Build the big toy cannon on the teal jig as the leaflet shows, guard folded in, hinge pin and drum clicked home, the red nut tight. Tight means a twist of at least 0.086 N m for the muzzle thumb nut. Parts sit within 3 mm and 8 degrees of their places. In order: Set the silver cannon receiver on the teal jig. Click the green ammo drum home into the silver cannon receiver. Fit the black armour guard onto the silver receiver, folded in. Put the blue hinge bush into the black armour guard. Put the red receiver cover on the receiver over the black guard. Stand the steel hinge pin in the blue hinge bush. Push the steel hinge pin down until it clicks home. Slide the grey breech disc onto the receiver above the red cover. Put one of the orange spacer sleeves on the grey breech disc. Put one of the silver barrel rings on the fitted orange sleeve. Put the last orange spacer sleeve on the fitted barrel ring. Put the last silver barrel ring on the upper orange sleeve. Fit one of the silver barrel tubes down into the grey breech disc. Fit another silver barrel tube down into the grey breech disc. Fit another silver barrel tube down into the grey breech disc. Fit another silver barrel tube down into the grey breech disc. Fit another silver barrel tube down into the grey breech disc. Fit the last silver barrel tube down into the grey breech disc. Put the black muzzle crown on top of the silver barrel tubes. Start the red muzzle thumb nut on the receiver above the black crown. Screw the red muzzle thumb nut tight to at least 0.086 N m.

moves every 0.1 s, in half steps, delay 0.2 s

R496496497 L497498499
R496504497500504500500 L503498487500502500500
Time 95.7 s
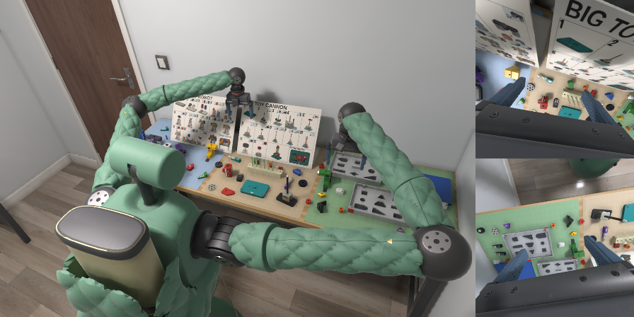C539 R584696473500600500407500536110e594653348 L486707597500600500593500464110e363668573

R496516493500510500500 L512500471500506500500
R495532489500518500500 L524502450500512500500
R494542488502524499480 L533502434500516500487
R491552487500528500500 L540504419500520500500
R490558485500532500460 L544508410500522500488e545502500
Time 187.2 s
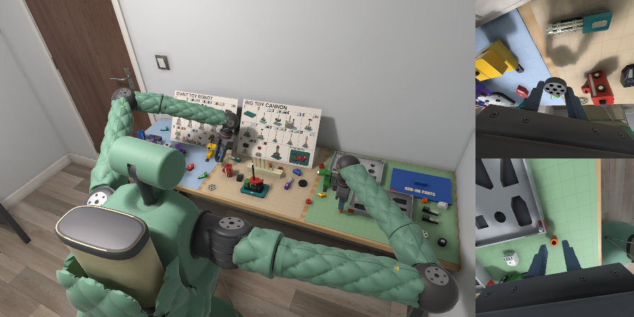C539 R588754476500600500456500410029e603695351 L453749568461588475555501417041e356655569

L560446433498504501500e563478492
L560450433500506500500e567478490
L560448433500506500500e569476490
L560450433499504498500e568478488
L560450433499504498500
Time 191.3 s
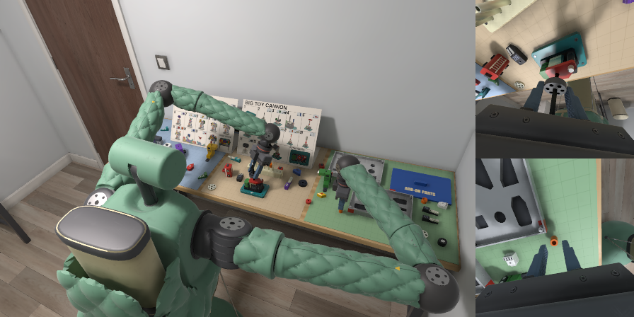C539 R588754476500600500456500410029e604696351 L496741520458588480544501410041e404647560

L497512499
L499510498
L499508498
L497504499
L497500499500500500511
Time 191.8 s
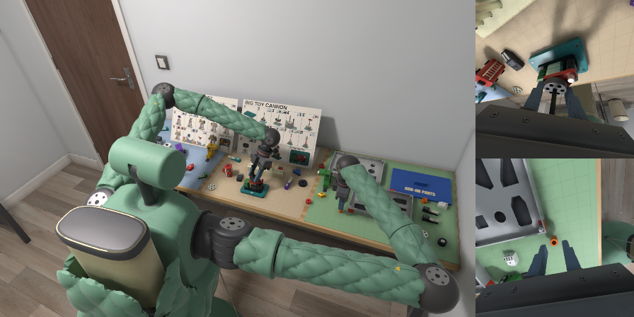C539 R588754476500600500456500410029e604696351 L496746520458588480544501410041e405650561

hold
hold
hold
hold
hold
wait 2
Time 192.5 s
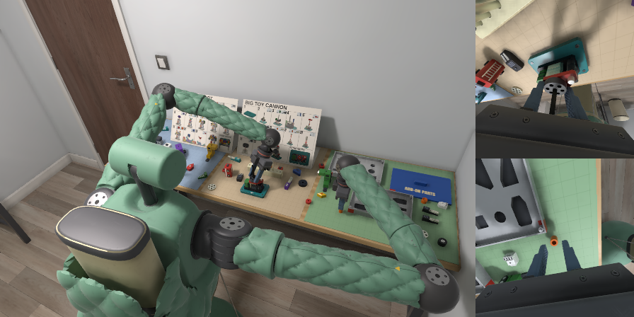C539 R588754476500600500456500410029e604696351 L496746520458588480544501410041e406651561

L497494499
L497478499
L497460499
L493436499e491472491
L487420502501498497497e483462489
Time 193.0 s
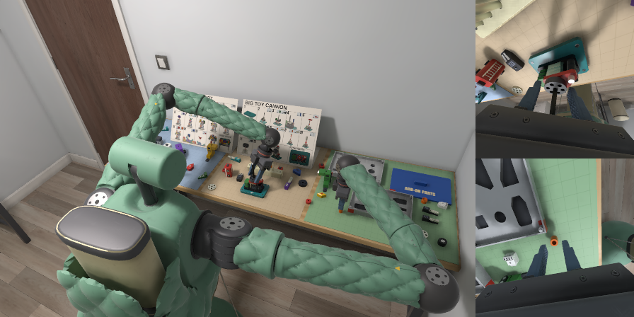C539 R588754476500600500456500410029e604696351 L496745520458588480544501410052e405650561

L480406506e470458490
L468404507503496496500e458458492
L445426515504494494500e432466499
L421456522504492491496e409478506
L407474529506490490500e394486507
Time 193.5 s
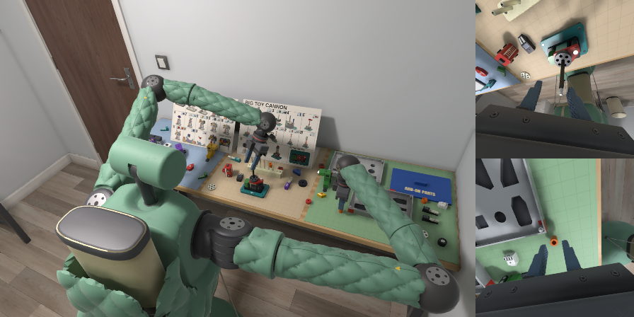C539 R588754476500600500456500410029e604695351 L492724521460590480546501411049e395638558

L403484529508488489497e388492505
L403488529508488489500e386498502
L401486530508488489500e384500497
L401486530508490489500e383502490
L403486529508490489495e383506486
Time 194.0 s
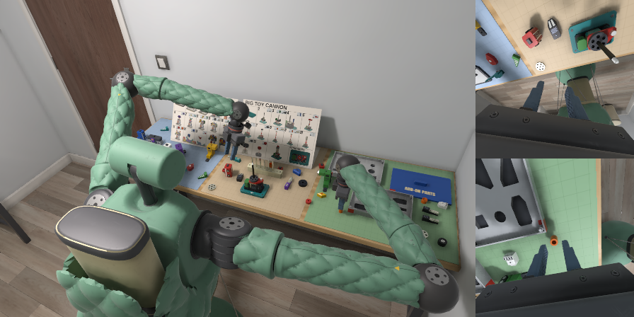C539 R588754476500600500456500410029e604696351 L469717530471594482554501416042e364633560

L401488530508488489500e383512481
L401486530508488489500e383516477
L401486530509490491500e384520471
L400486533509490491495e386524466
L402488532509488491500e389530462
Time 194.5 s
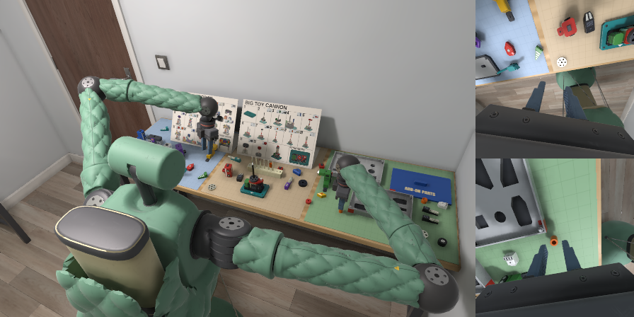C539 R588754476500600500456500410029e604695351 L443714539484598487563500422037e328634556

L403486529511488490500e388534456
L401486530511490490500e390542453
L404486531509490491500e399546451
L411494528508490494500e411546453
L421500525508490494497e425546458
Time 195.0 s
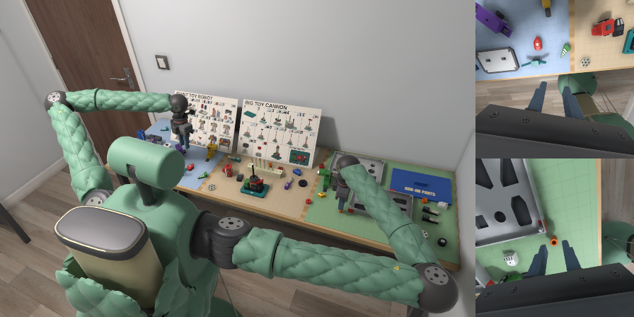C539 R588754476500600500456500410029e604695351 L416711549495600494571500429032e294643544

L447514516507494496497
L471526508
L488520504
hold
hold
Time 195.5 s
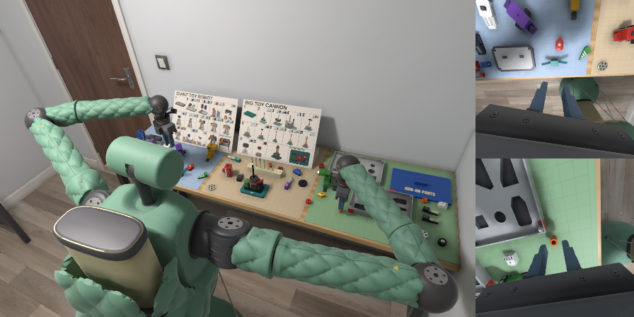C539 R588754476500600500456500410029e604695351 L400713555500600500575500434029e275654535

hold
hold
hold
R498512501
R499526503
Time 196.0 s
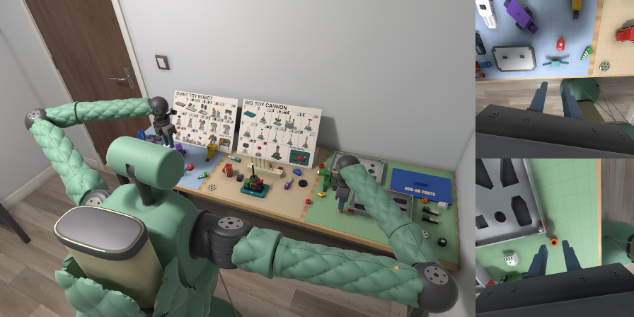C539 R588754476500600500456500410029e604695351 L399714555500600500575500434029e275654534

R498530501
R497524499
R497512499
hold
hold
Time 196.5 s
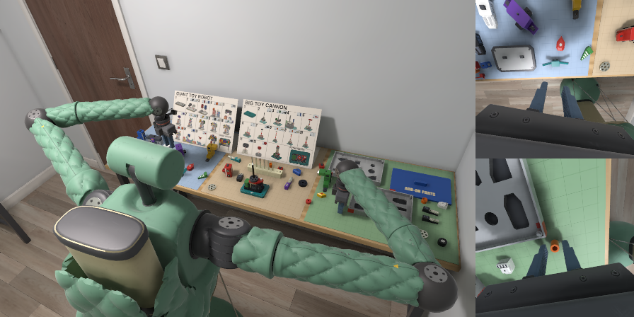C539 R588761477500600500456500410029e604696352 L399714555499600500575500434029e275654535

R499496498500500500481
hold
hold
hold
R497494499
R496480500
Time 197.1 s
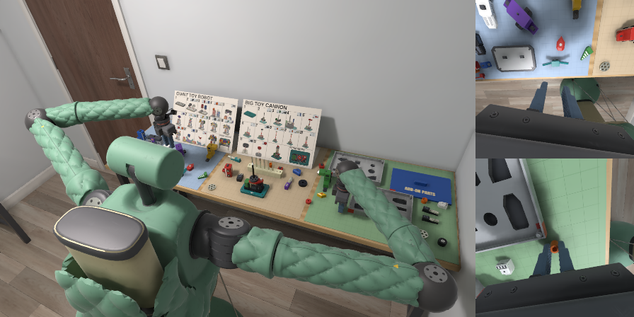C539 R588761477500600500456500410015e604696352 L399714555500600500575500434029e275654535

R490462503
R472446512
R452442520
R430446529
R417452536
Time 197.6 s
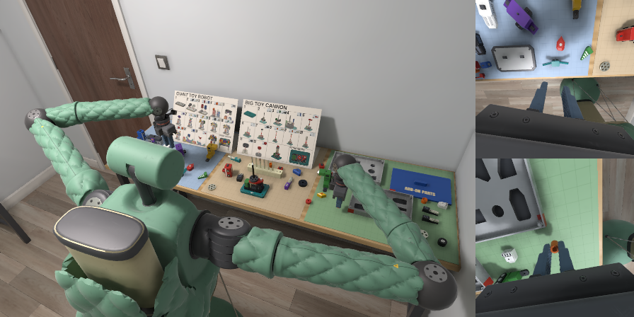C539 R584753479500600500456500410015e604696353 L399714555500600500575500434029e275654535

R412456538e518518583 Le505500504
R409456537
R406452539
R404454540
R409458537
